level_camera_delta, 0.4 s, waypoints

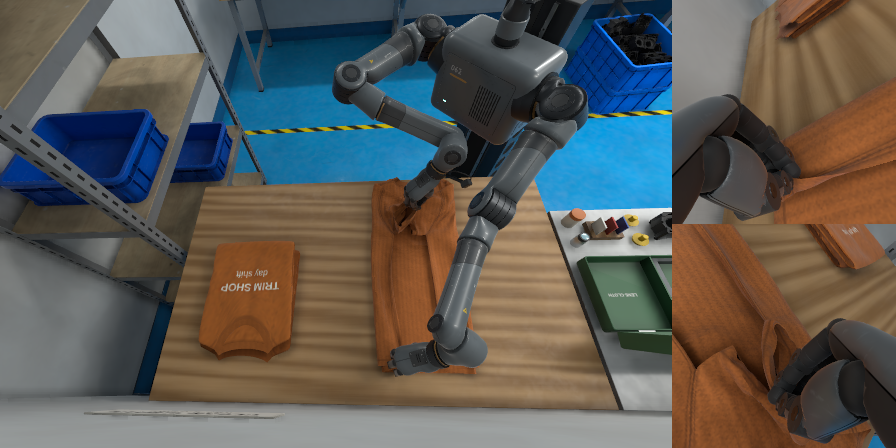R 208 869 537, 15 99 6, -93 16 -34, 0, tips 15 51 119, 24 54 123, 6 59 125, -13 51 121. L 108 924 77, -7 100 -1, 98 8 21, 0, tips 15 -48 120, 24 -55 125, 6 -56 124, -13 -50 121. Base. Camera 957, -7 87 48, 100 8 0

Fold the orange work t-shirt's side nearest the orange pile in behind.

R503503500500499500500t506525484i498481490m500486493r500500500 L500500500500500500500t507473482i498523489m500512494r500500500 B501500500
